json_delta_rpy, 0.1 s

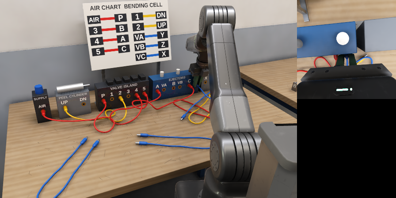R 784 -73 64, 24 8 -97, 33 -95 0, 13. Base. Camera -433 259 642, 88 -6 -48, -6 -100 2

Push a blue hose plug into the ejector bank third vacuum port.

{"arm": {"position": {"x": -0.4, "y": -0.1, "z": 0.0}, "rotation": {"roll": 0.0, "pitch": -0.2, "yaw": 0.0}, "grip": 0.25}}
